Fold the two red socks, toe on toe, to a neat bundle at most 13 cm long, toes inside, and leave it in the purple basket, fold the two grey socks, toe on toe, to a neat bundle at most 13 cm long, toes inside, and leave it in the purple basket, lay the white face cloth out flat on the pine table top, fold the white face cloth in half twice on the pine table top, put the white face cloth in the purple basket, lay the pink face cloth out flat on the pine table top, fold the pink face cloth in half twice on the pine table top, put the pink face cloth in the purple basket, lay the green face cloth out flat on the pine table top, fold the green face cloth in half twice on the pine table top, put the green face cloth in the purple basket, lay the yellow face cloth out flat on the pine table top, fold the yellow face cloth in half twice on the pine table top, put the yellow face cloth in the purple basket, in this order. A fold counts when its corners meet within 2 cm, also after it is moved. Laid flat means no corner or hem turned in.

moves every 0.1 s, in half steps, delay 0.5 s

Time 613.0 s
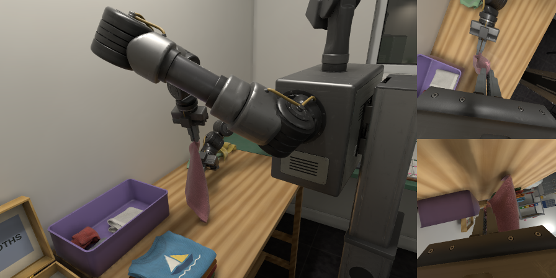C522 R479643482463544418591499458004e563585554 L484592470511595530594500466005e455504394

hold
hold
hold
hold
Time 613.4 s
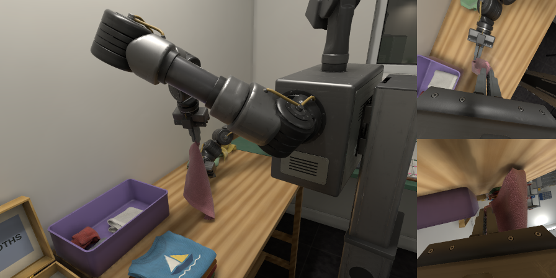C522 R476645478462533414592500460004e561592549 L485593471511594532595500468005e454505395

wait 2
R500500500500500500510
R500500502500500500505
hold
R502500500500498500496
R502500500500500500497
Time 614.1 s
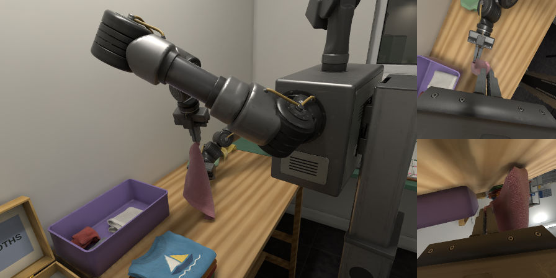C522 R476645478461531413591500459004e562593549 L485593471511594532595500468005e454505395

hold
R500500500500500500506
hold
hold
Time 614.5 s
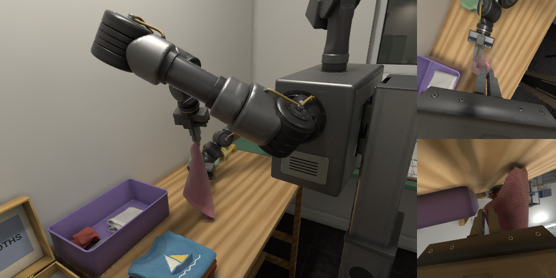C522 R476646478461531413591500459008e562593549 L485593471511594532595500468005e454505395

hold
R502498502500500500508
hold
hold
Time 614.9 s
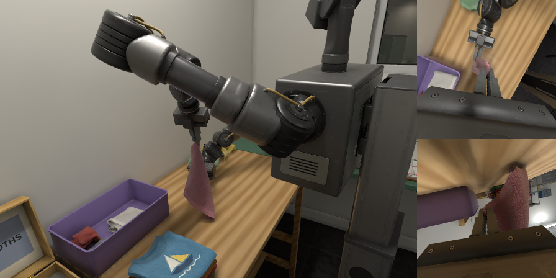C522 R476646478461531413591500459012e562593549 L485593471511594532595500468005e454505395

R500500500
hold
hold
hold
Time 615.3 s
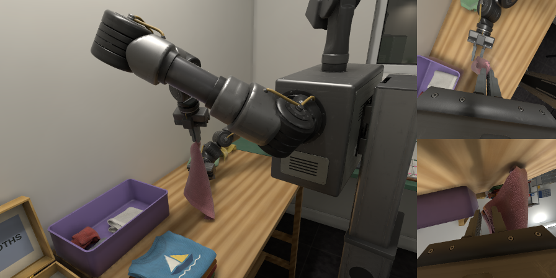C522 R476645478462531413591500460024e562593549 L485593471511594532595500468005e454505395

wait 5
R504500504
R508502510
R511504516
R511504520
R511502518
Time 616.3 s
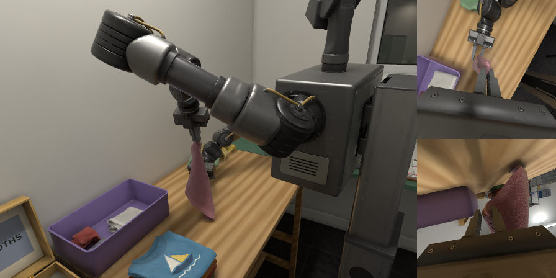C522 R476645478462531413591500460024e562593549 L485593471511594532595500468005e454505395

R509502514
R506502508
hold
hold
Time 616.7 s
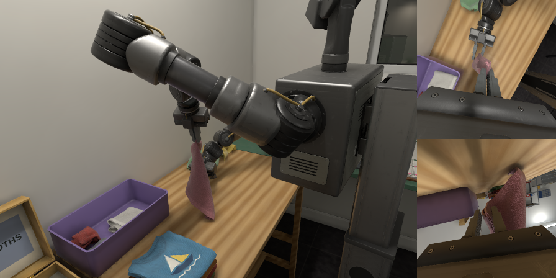C522 R478646480461531413591500459024e563593550 L485593471511594532595500468005e454505395

hold
hold
hold
hold
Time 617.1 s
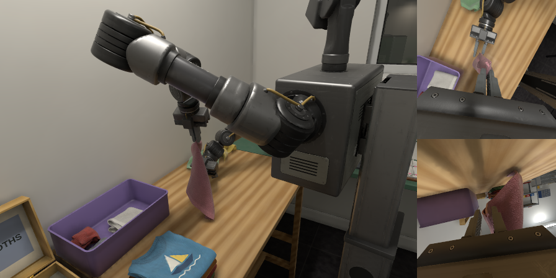C522 R479646483462531413591500460024e565593551 L485593471511594532595500468005e454505395

R502502502500500500497
R504504504
R506508506500500500496e502496502
R506508506500500500497
R504504504
hold
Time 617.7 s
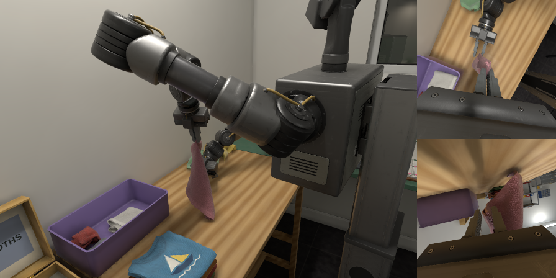C522 R479646483462531413591500460024e565593551 L485593471511594532595500468005e454505395

hold
R500500500500500500496
hold
R500500500500500500496
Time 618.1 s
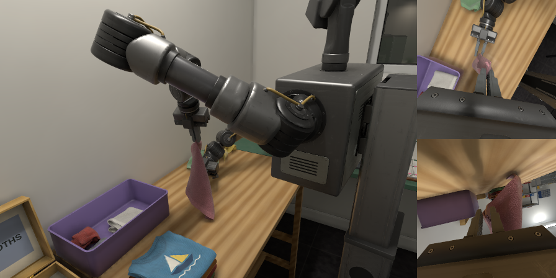C522 R480648484462531413591500460018e565592552 L485593471511594532595500468005e454505395

hold
R500498500500500500497
hold
R500498500500500500497
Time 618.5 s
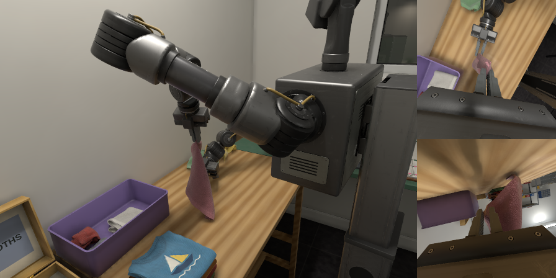C522 R480648484461531413591500460014e565592552 L485593471511594532595500468005e454505395

hold
hold
hold
R506496506508502496500 L498498498498502500500
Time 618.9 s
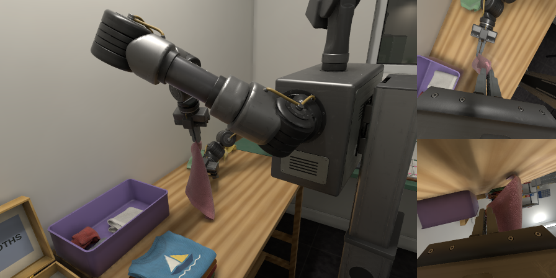C522 R480648484462531413591500460004e565592552 L485593471511594532595500468005e454505395

R511490514516502493506 L496498494
R517484523520502489500 L494496492498502502500
R521478527520502489500 L492496490498502502500
R523474529520502489500 L490496490496504502500
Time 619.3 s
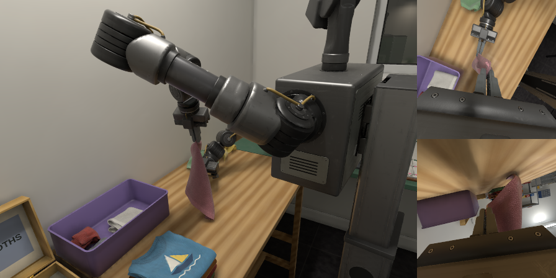C522 R480648484462531413591500460003e565592552 L485593471511594532595500468005e454505395

R525474531520502489500 L490496490
R525474531520502489500 L490496490498502502500
R525472531520502489500 L490496490498502502500
R525468529522502487500 L492500490496504502500
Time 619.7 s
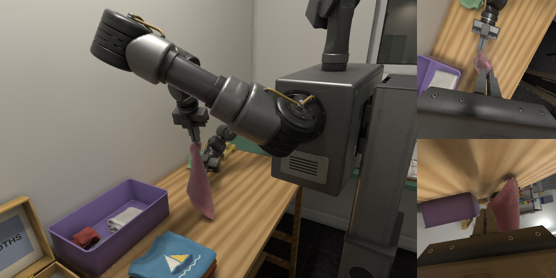C522 R482646487462541417591499458003e566587555 L484592470511594531594500466005e454505395

R527464531527504485500 L492502492496504502500
R527462531527504485500 L492504494496504502500
R527460531527504485500e496420510 L492504494496504502500
R525460529527502485500 L492504494496504502500
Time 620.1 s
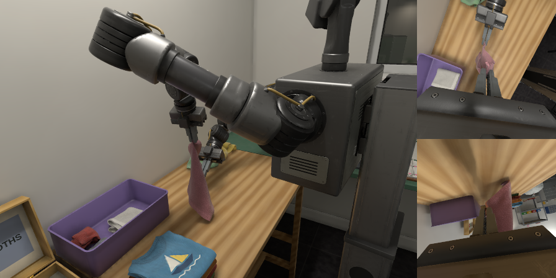C522 R487641493464555424590498456003e569577561 L482592468510595529594501465005e454505393

R525458529529502485500 L492504496496506502500
R525458527529504485500 L492506498496506502500
R525456525527504485500 L494508500496504502500
R525454523527504485500 L496508500496504502500
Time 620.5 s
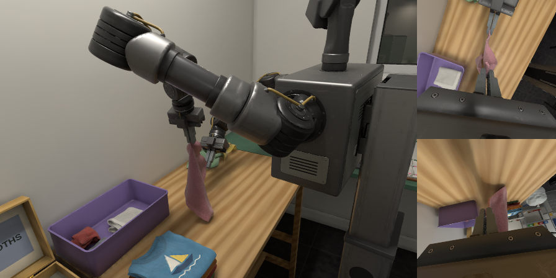C522 R492634499468570436588497453003e570565565 L481592466510596526593501462005e454504393

R523454523527502483500 L496508500496504502500e504496512
R521456521527502483500 L494510500496504502500e504496512
R521458519527504485500 L494510502496504502500
R517460515522504487500 L496510504
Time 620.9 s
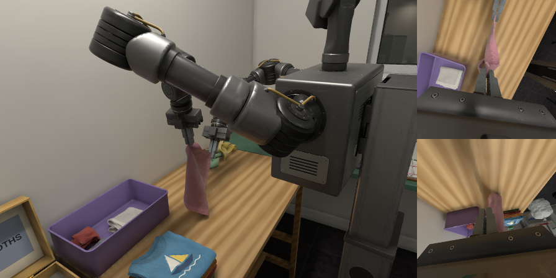C522 R497625505475583451587498451003e569549565 L479593466510597523591500459005e454504393

R515462515520502489500 L498510504498504502500
R514464511516502491500 L500508506498504502500
R514466509516502491500 L500508506
R512466508516502491500 L500508506498502500500
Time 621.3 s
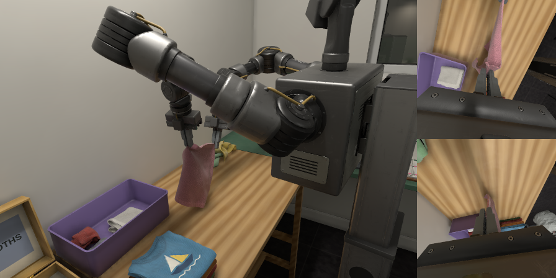C522 R502616509483593467586497449003e566535562 L478595466509598520590500457005e455504396

R512468508516502491500 L500510506498502502500
R512470508516502491500e489456470 L500510506498504502500
R512472508516502491500 L502508506498504502500
R510476508516502491500 L502506506
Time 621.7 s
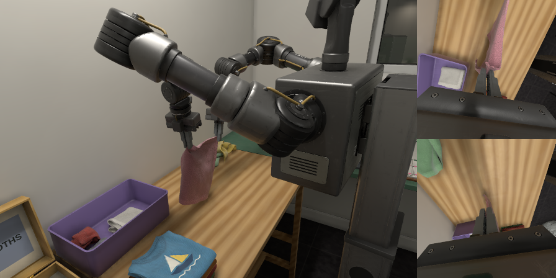C522 R505609512490597480584498446003e563525557 L478597467509598518589500454005e455505398

R508480506516502493500 L500504504496502500500
R504488504510502494500
hold
hold
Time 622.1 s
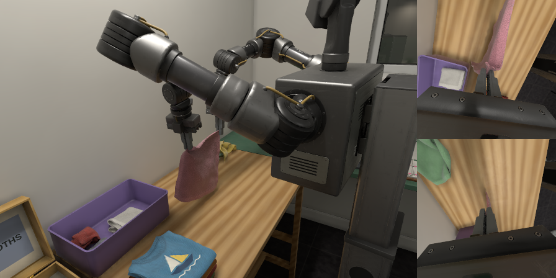C522 R507603513496600491584499445003e561517552 L478599468509598517588500453005e455505401

L502500500
hold
hold
hold
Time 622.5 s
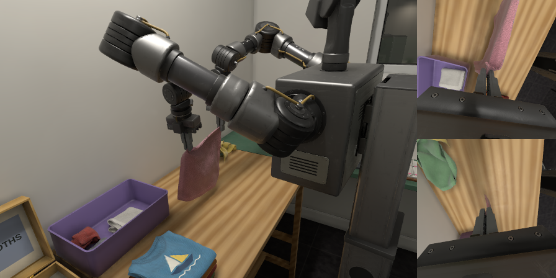C522 R508600514500600500583500444003e558511546 L478600469509599515588499452005e455506404

hold
hold
hold
hold
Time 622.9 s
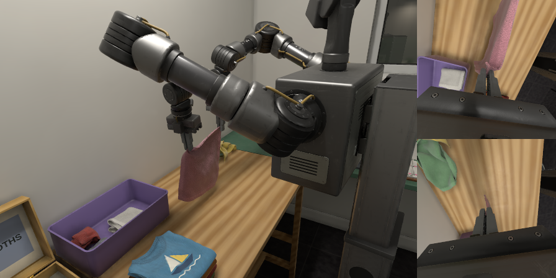C522 R508600515500600500583500444003e558511546 L478600469509599515588499452005e455506404

hold
hold
hold
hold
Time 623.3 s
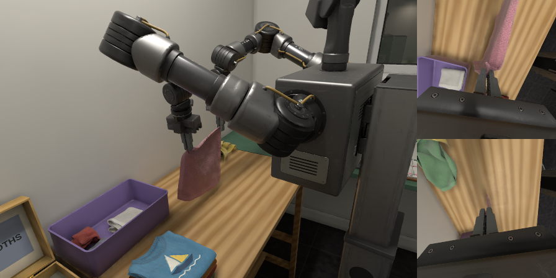C522 R508600515500600500583500444003e558511546 L478600469509599515588499452005e455506404

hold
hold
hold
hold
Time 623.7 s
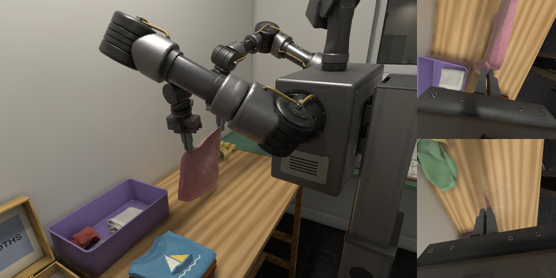C522 R508600515500600500583500444003e558511546 L478600469509599515588499452005e455506404

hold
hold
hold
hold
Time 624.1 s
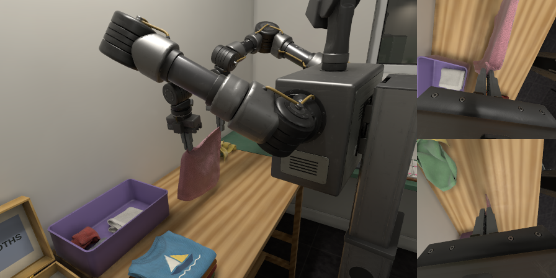C522 R508600515500600500583500444003e558511546 L478600469509599515588499452005e455506404

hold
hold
R504496500504500498500 L506510504508502496500
R506492502506500496500e495478480 L510520510514502493500
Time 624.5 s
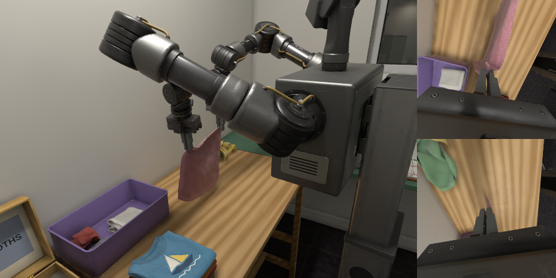C522 R508600515500600500583500444003e558511546 L478600469509599515588499452005e455506404

R508488502508500494500e495468472 L514532512518502491500
R508488502510500494500e495468470 L515536515518502489500
R508486502510500494500e493476472 L519542517518502489500
R510484502508500494500e495480476 L521544519518502489500
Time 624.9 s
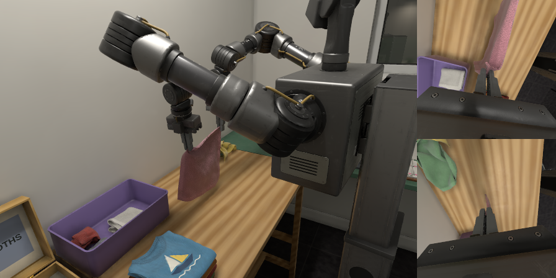C522 R508600515500600500583500444003e558511546 L478600469509598515588499452005e455506404

R510484502508500492500e495478474 L521546521518502489500
R510486502508500492500e493474470 L521546521518502489500
R508486500510500492500e491474464 L523546523522502487500
R506486496512500492500e489474462 L527546525524502487500
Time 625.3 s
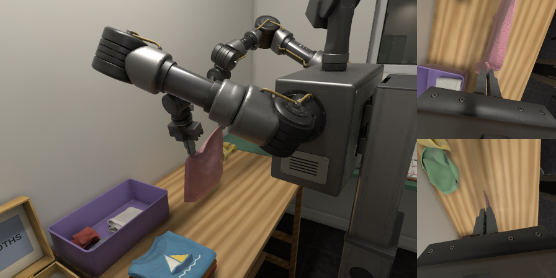C522 R510598515504600506583500444003e557506541 L481606472516595526587499451005e451513400

R506488496512500492500e487480460 L529548529525502485500
R504488494512500492500 L531546533525504485500
R506490496512500492500 L531546533525504485500
R504492494512500492500e486484457 L531544533525502485500
